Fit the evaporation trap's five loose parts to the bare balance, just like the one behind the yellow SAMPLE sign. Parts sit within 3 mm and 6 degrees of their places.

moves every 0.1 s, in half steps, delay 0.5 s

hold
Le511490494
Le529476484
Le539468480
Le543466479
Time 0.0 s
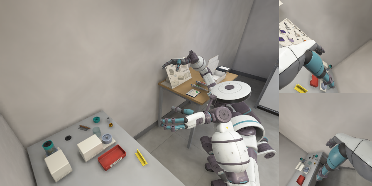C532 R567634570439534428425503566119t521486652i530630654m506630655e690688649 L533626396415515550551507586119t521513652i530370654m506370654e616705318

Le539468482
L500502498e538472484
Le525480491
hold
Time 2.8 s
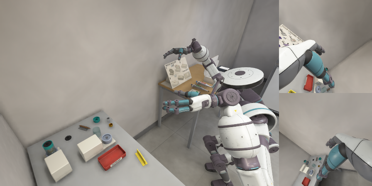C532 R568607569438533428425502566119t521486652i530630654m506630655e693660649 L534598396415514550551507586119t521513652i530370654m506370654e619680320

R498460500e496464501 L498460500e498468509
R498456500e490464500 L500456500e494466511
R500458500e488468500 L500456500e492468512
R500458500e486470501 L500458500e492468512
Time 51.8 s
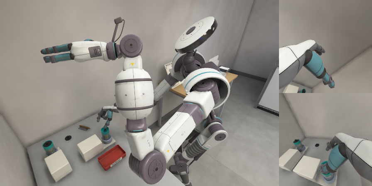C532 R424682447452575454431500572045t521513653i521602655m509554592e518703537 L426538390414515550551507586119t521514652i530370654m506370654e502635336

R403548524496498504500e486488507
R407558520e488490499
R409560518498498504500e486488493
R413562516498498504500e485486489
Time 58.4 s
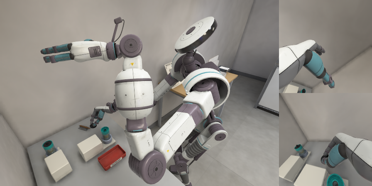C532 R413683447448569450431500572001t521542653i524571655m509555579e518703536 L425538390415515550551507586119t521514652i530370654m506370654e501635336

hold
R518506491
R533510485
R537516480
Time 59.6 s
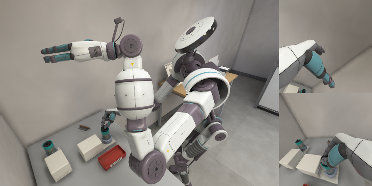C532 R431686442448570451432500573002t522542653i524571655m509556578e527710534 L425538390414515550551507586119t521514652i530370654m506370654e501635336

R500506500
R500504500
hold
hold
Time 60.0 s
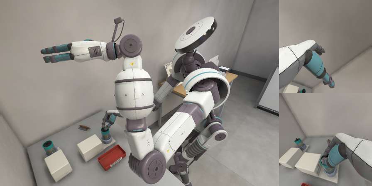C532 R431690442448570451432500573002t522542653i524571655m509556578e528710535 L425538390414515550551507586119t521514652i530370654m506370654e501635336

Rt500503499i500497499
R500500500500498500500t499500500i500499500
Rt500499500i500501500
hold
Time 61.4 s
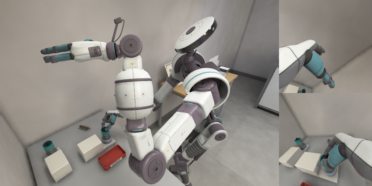C532 R431690442448570451431500573011t522536653i523578655m509556579e529711535 L425538390414515550551507586119t521514652i530370654m506370654e501635336

R539460572m500500502e510500548
R539470568e514500549
R533480559502502500500e514500543
R524488545e513500531
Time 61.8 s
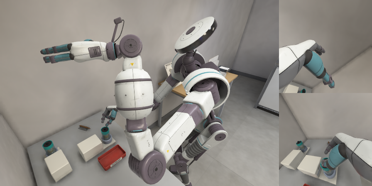C532 R433679445448570451432500573014t521534653i523582655m508554589e525708535 L425538390414515550551507586119t521514652i530370654m506370654e501635336

R513494523e507500516
hold
R500500500
hold
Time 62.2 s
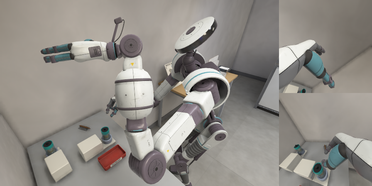C532 R441670459448570450431500572014t521534653i523582655m509554592e527708544 L425538390415515550551507586119t521514652i530370654m506370654e501635336

hold
hold
hold
hold
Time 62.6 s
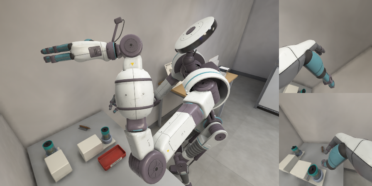C532 R444668465448570451431500573014t521534653i523582655m509554592e528708549 L426538390414515550551507586119t521514652i530370654m506370654e501635336

hold
hold
hold
hold
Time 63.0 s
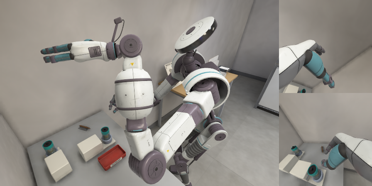C532 R444668465448570451431500573014t521534653i523582655m509554592e528708549 L425538390414515550551507586119t521514652i530370654m506370654e501635336

hold
hold
hold
hold
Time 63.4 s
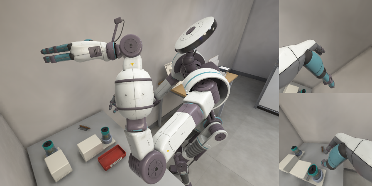C532 R444668465448570451431500573014t521534653i523582655m509554592e528708549 L425538390414515550551507586119t521514652i530370654m506370654e501635336

done
